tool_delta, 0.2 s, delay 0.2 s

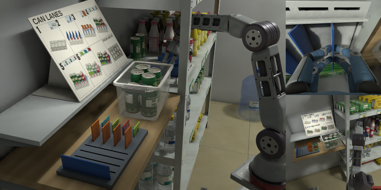R 111 541 1418, -38 93 -1, -30 -13 -94, 0, tips 18 -9 145, 18 6 145, -18 5 145, -18 -9 146. Base. Camera 600, 0 44 90, 100 1 0

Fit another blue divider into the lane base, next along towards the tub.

R500501507486506499500t500515492i500481490m500479489r500522488 B500500500
